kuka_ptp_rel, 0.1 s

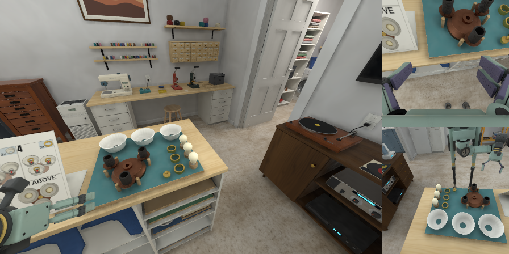R joints -118 76 55 135 75 85 -11, 524 229 152, 61 -17 -77, -14 -98 11, 120. Torso joints 618. Base. Camera 240 -31 529, 79 -29 -54, -34 -94 0

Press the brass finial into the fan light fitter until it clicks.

PTP_REL {A1 0.06, A2 0.01, A3 0.08, A4 -0.03, A5 0.07, A6 -0.02, A7 -0.02}
GRIP(120.0)
SET_base({forward 4.7, left -8.9, turn_left 0.00})
